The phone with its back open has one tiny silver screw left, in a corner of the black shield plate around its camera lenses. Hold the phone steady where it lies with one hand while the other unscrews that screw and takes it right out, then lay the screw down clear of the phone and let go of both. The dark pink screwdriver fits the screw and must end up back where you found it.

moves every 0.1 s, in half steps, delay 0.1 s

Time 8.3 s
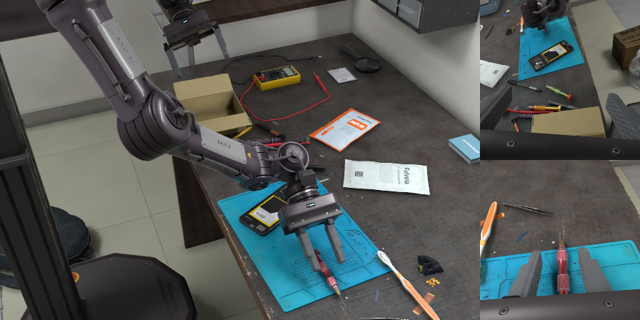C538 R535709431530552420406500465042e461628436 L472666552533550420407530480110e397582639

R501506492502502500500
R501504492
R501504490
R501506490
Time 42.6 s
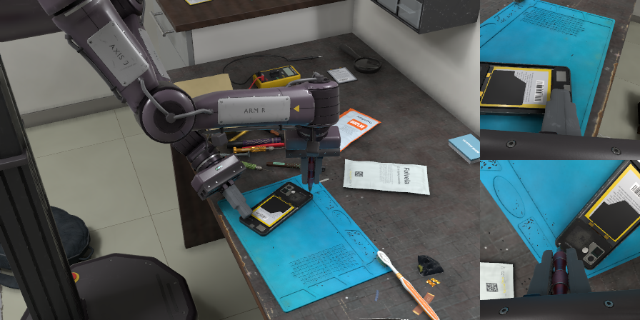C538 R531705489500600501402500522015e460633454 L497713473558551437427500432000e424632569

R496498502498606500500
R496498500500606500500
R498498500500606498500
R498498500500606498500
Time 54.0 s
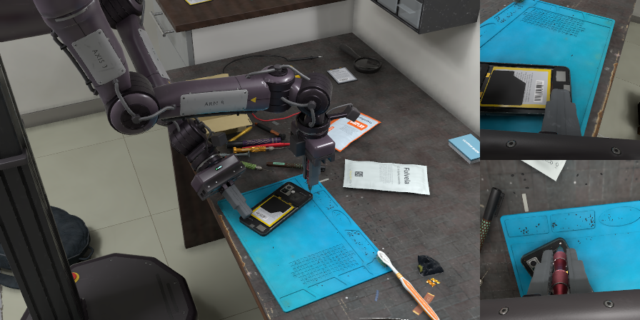C538 R531705490500600500519500402015e446638473 L497713473558551437427500432000e424632568

hold
Re509496507
hold
R498498500500500500500
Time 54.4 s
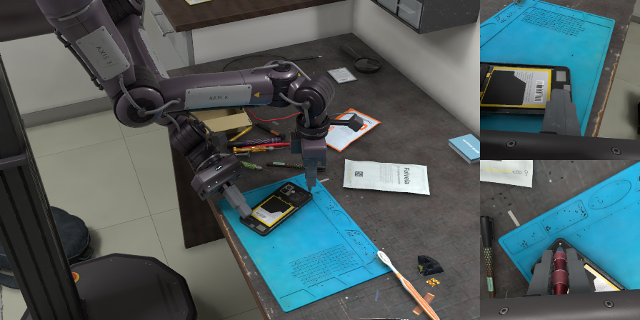C538 R531705490500600500502500400015e447637475 L497713473558551437427500432000e424632568

hold
hold
R498502498
R500504498
R498506500
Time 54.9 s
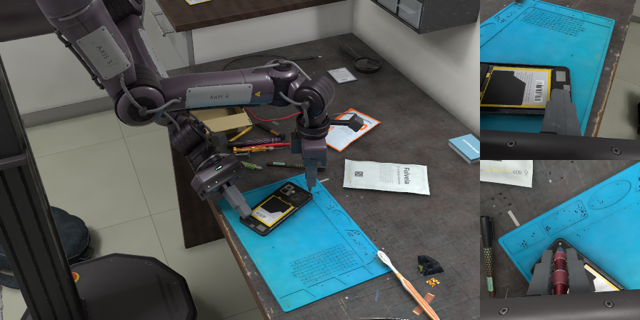C538 R531705490500600500502500400015e447637475 L497713473558551437427500432000e424632568

R498504500
hold
hold
R496502502 L496508504
R496502504
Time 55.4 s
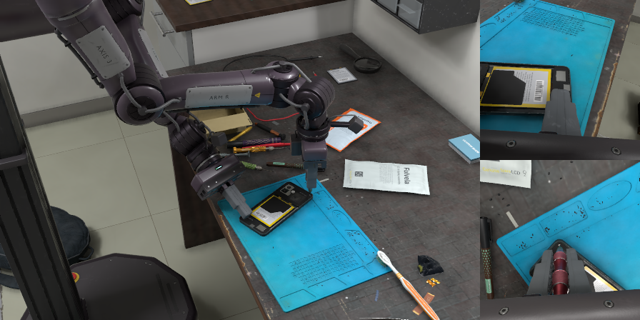C538 R531706490500600500502500400015e447637476 L497713473558551437427500432000e424632568

R496502504 L496510504
hold
hold
R498502500
hold
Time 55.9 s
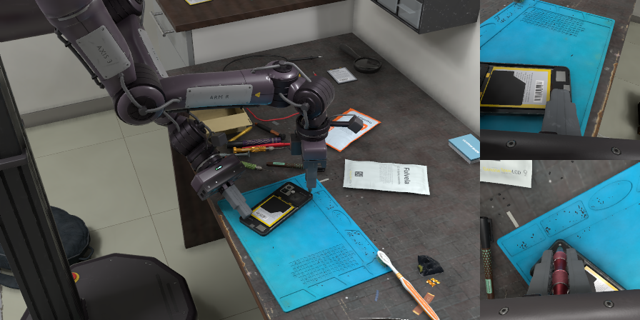C538 R531706490500600500502500400015e447637476 L497713473558551437427500432000e424632568

hold
R498502500500478500500
R498504502500440500500
R498506502500416500500
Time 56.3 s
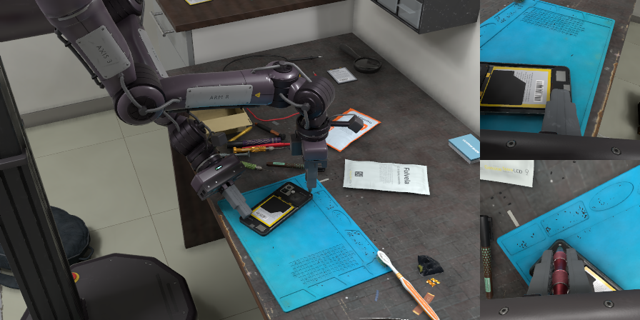C538 R531706490500600500514500401015e447638474 L497713473558551437427500432000e424632568

R498508502500408500500
R498508500502404500500
R498508502502404500500
R496508502500406500500
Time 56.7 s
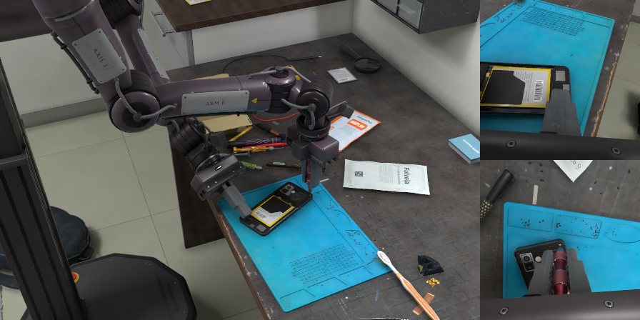C538 R531706490500600500575500433015e445639470 L496713473558551437427500432000e424632568

R496508502500406498500
R496508502502404500500
R496506502502404500500
R496506502500404500500
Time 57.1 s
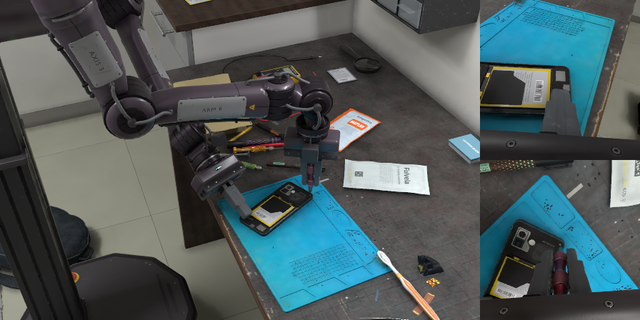C538 R531706490500600500600500498015e444639467 L496713473558551437427500432000e424632568

R496508502500404500500 L496508504
R496506502500406500500
R496506502500406500500
R494506503500404500500
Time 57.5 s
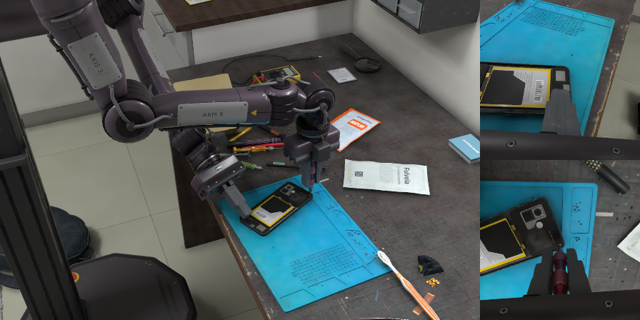C538 R531706490501600499577500564015e445639464 L496713473558551437427500432000e424632568

R496506502502404502500
R496506502500404502500
R496506502500406500500 L497510506
R496506502500406500500
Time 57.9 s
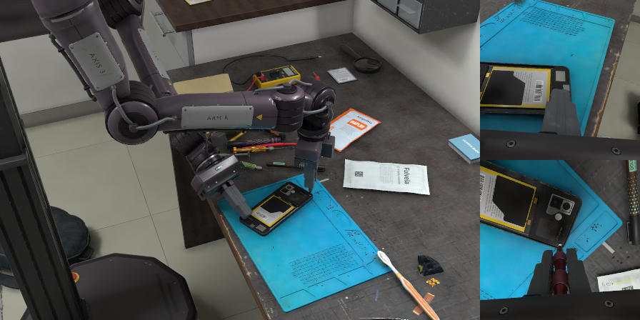C538 R531706490500600499515501599015e448639462 L497713473558551437427500432000e424632568

R494504503500406500500
R496504502500404500500
R496504502500404502500
R496506502500406502500
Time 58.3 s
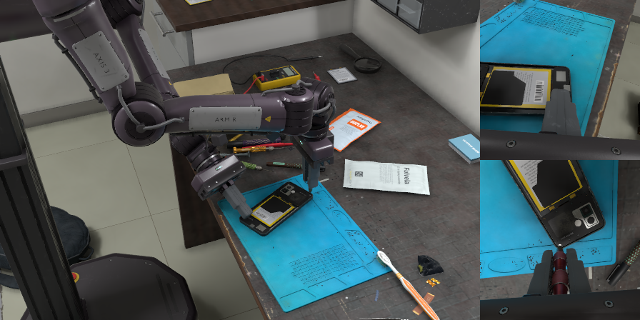C538 R531706490501600500447501585015e453637459 L497713473558551437427500432000e424632568

R496504502500406500500
R496504502500404500500
R496504502500404500500
R496506500502404500500
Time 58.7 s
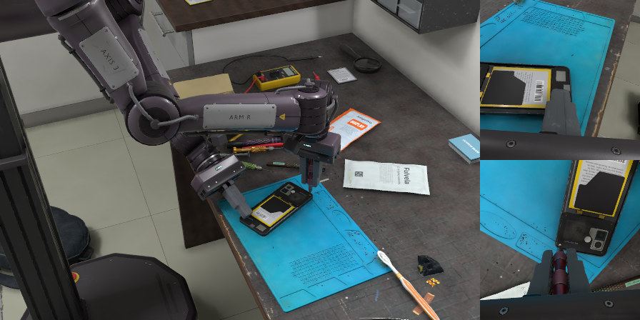C538 R531706490501600499404501529015e460633454 L497713473558551437427500432000e424632568

R496506502500406500500
R496504502500406500500
R496504502500404500500
R498506502500404500500
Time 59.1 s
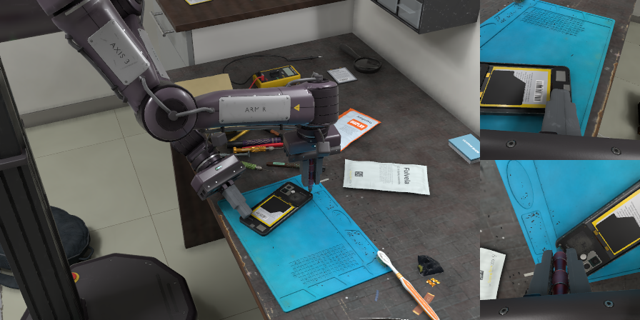C538 R531706490501600500408501460015e466628448 L497713473558551437427500432000e424632568

R498506502500406500500
R498506502500406500500
R498506502500404500500 L496508504
R498506502500406500500 L496510504
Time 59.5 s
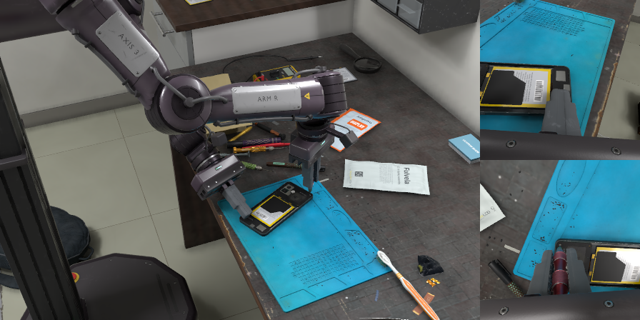C538 R531706490500600499457500410015e472623445 L497713473558551437427500432000e424632568

R498506502502406500500
R496506502502404498500
R496508502502404498500
R498508504500406500500
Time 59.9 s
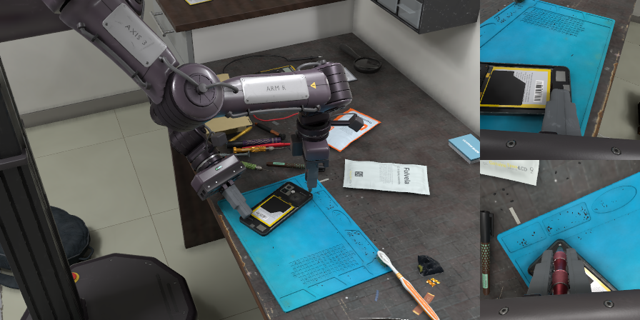C538 R531706490500600500527500404015e476619442 L497713473558551437427500432000e424632568

R498508504500424500500
R498508504500460500500
hold
R496508502502498498500
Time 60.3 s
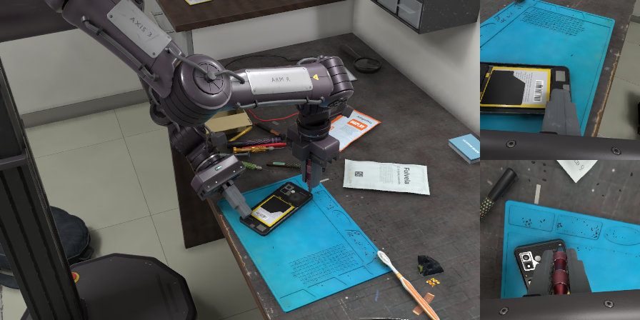C538 R531706490499600499565500424015e479616443 L497713473558551437427500432000e424632568

hold
hold
R496496502
R496488502502506500500
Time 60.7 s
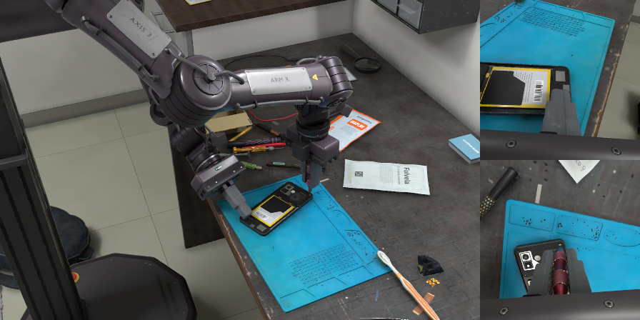C538 R531706490500600499565499424015e478617441 L497713473558551437427500432000e424632568

R498488502502546500500
R498492500500586500500
R496496500500602502500
R498498498500606502500e482522518 L495508507
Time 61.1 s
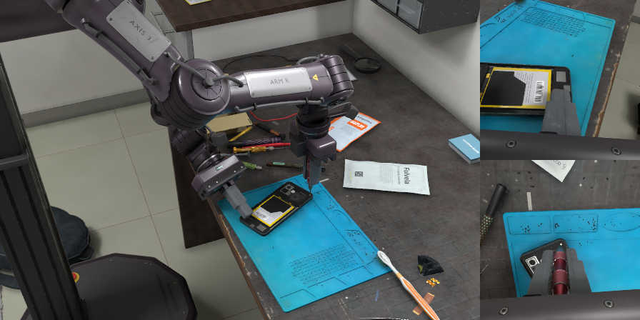C538 R531704490500600500527500404015e476619442 L497713473558551437427500432000e424632569

R498498500500608500500
R496500500498608500500
R498498500498606500500
R498498500500606500500 L494510505
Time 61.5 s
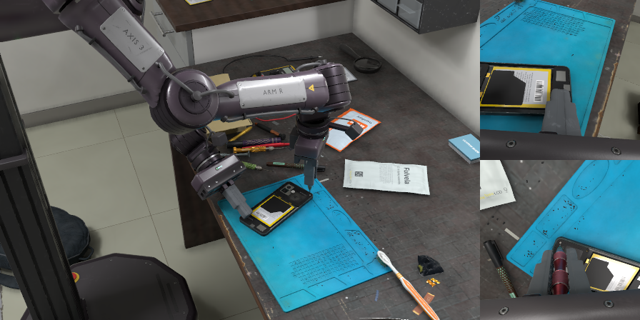C538 R531704490500600500448500415015e471624445 L497713473558551437427500432000e424632569

R498500500500608500500
R496500500500608500500e474524525 L494508505
R496498500500606500500
R496498502500606500500
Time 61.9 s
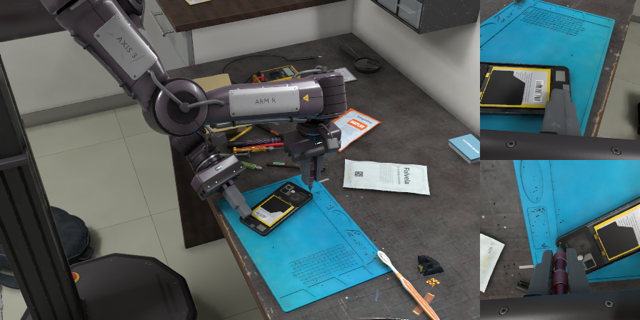C538 R531705490500600500402500480015e465629449 L496713473558551437427500432000e424632569

R498498502500608500500
R496498500500608500500
R498498500500606500500
R498498500500606500500
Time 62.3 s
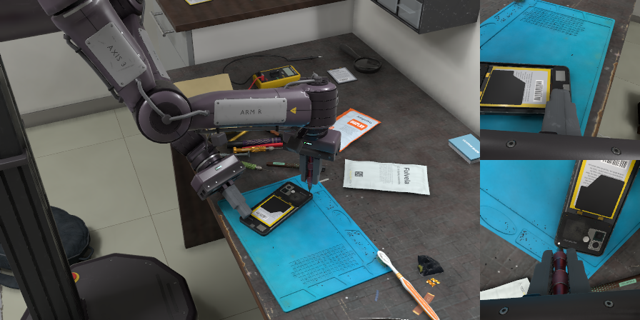C538 R530704490500600500419500559015e458634455 L497713473558551437427500432000e424632569

R498498502500606500500
R498498502500606500500
R498498500500606500500
R498498500498606500500
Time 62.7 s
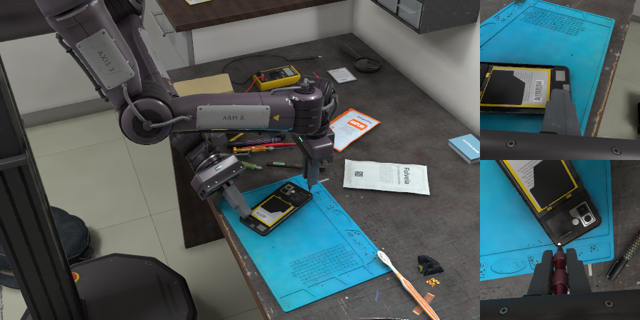C538 R530704490500600500488499599015e451637461 L496713473558551437427500432000e424632569

R500498502498606500500
R498500502500606498500
R498498502500606498500
R498498500500606500500
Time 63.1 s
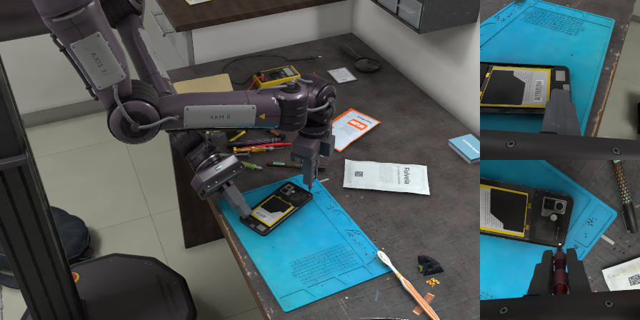C538 R530705490500600500565500576015e445639464 L497713473558551437427500432000e424632568

R500498500500606500500
R500500500500606500500
R498498502500606498500
R498498502498606498500
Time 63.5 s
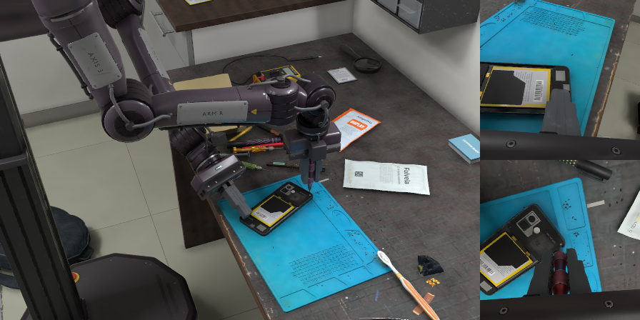C538 R531705490500600501600500505015e443639466 L497713473558551437427500432000e424632568

R500498500498606500500
R500498500500606500500
R500498500500606500500e507498511
R500498498500606500500
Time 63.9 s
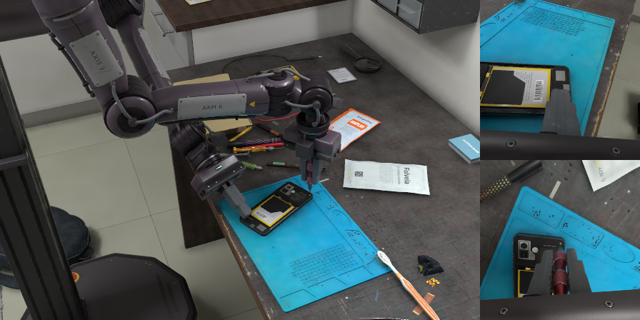C538 R531705491500600500572500430015e444639469 L497713473558551437427500432000e424632568

R500498496500606500500
R498500500500598500500e522488536
R496502502498560500500
R496500502498520500500
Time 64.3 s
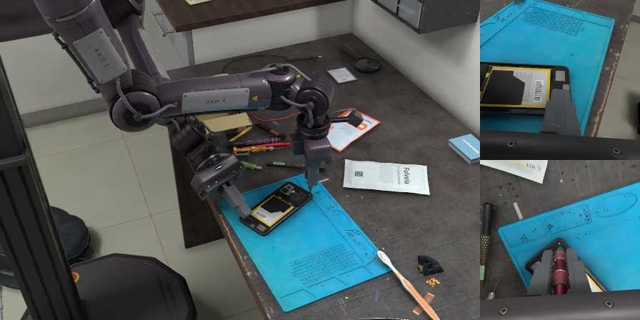C538 R531705490500600501505501400015e447637474 L496713473558551437427500432000e424632569

R498500498
hold
hold
hold
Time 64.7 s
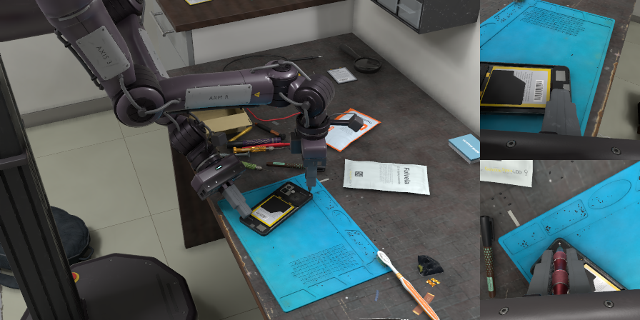C538 R531705490500600500502500400015e447637474 L496713473558551437427500432000e424632569

hold
hold
hold
R498498502
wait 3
R500500500
hold
R498502500
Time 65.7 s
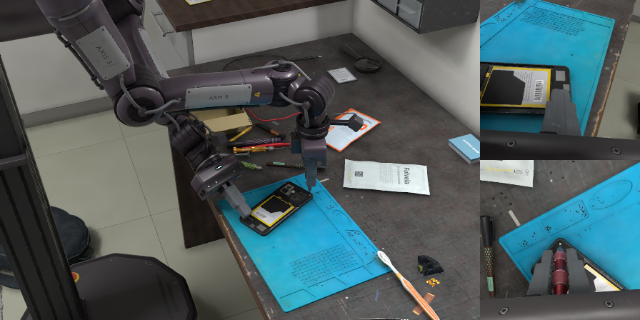C538 R531705490500600500502500400015e447637475 L496713473558551437427500432000e424632569

R498504500
hold
hold
R498500502500494500500
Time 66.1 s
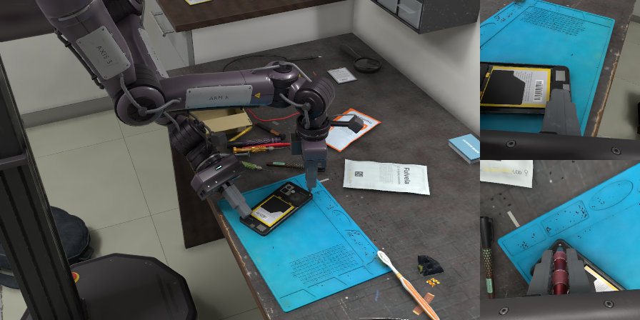C538 R531706490500600500502500400015e447637475 L496713473558551437427500432000e424632569

R498504502500460500500
R498508502500424500500
R498510500502410500500
R498508502502406500500
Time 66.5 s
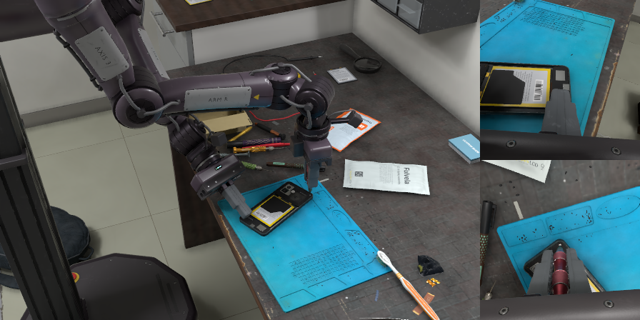C538 R531706490500600500539500408015e446638472 L496713473558551437427500432000e424632568

R498508502500406498500
R498508502500406498500 L498510504
R498508502502404500500
R498506502502404500500
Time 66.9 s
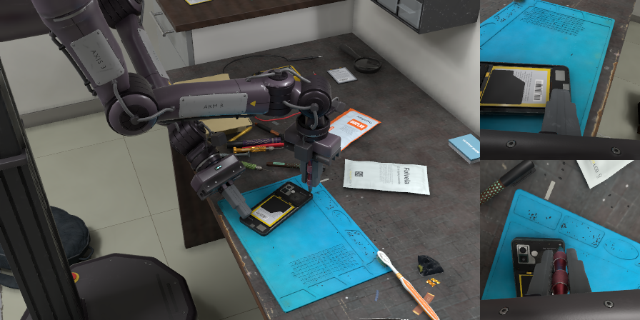C538 R531706490500600499589500455015e445639468 L496713473558551437427500432000e424632568

R498506504500406500500
R498506504500406500500
R496506502502404500500
R496506502502404500500
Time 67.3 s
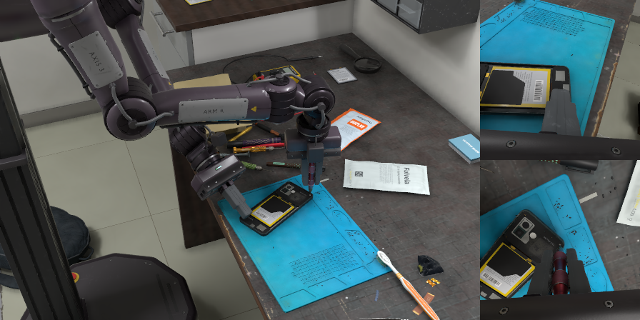C538 R531706490500600499597501525015e445639466 L496713473558551437427500432000e424632568

R496506502502406500500 L496508504
R496504502502406500500
R496504502502406500500 L496510504
R496504502500406500500
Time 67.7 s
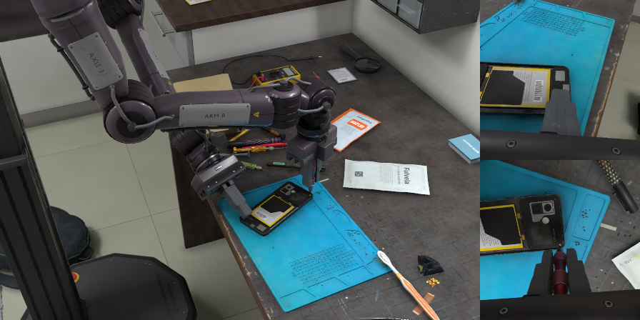C538 R531706490500600500557500582015e446639463 L497713473558551437427500432000e424632568

R496504502500404500500
R496504502500404500500
R496504502500406500500
R496504502500406500500
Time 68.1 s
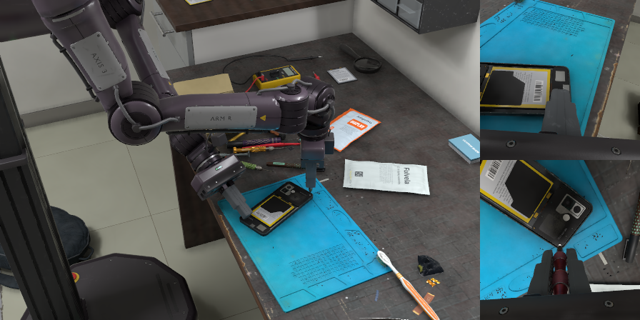C538 R531706490501600499489501599015e450638461 L497713473558551437427500432000e424632568

R496504502500406500500
R498504502500406502500
R498504502500404502500
R498504502502404500500
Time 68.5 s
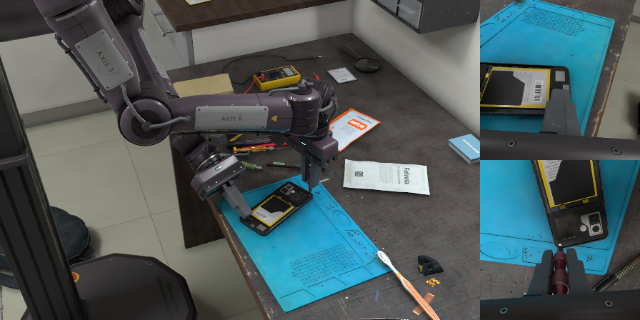C538 R531706490500600499427500568015e456635457 L496713473558551437427500432000e424632568

R498504502502406500500
R498504502500406500500
R498504502500406500500
R496504502500406498500
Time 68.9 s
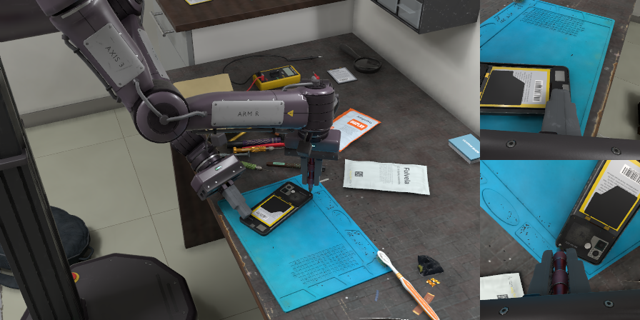C538 R531706490500600500400500503015e463631452 L496713473558551437427500432000e424632568

R496504500502406498500
R498504502500406500500
R498504502500406500500
R498504502500406500500
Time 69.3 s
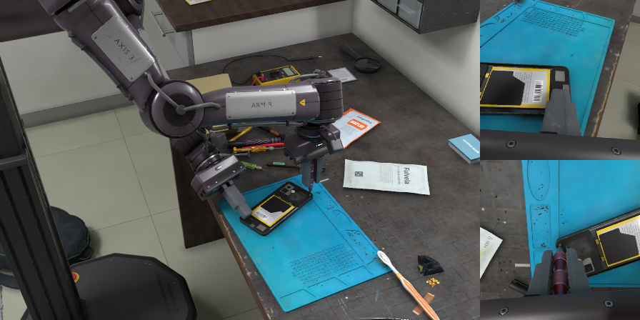C538 R531706490500600500422500437015e469626447 L497713473558551437427500432000e424632568

R498506502500406500500
R498506502500406498500
R498506502502406498500
R498506502502406500500
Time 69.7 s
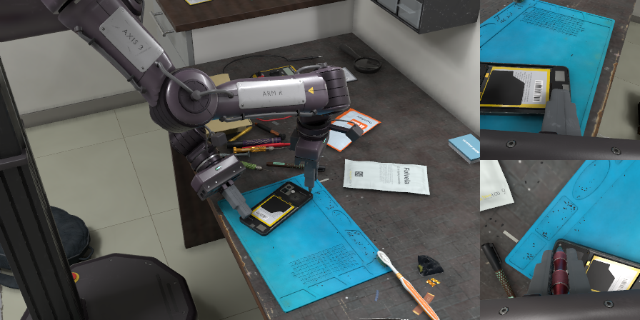C538 R531706490500600499483499402015e474621444 L496713473558551437427500432000e424632568

R498506504500406500500
R496506504500406498500
R496506504502408498500
R498506502502440500500
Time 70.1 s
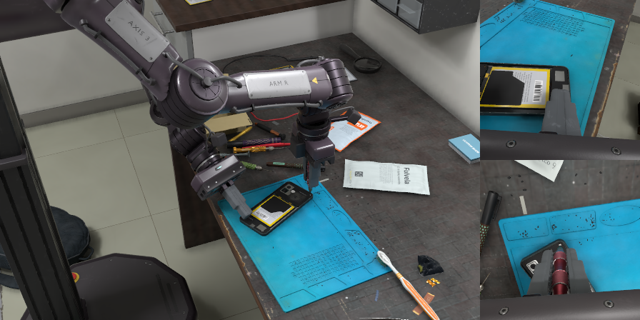C538 R531706490500600499551499414015e478617442 L497713473558551437427500432000e424632568

hold
hold
R498504504
R498500504
R498498502
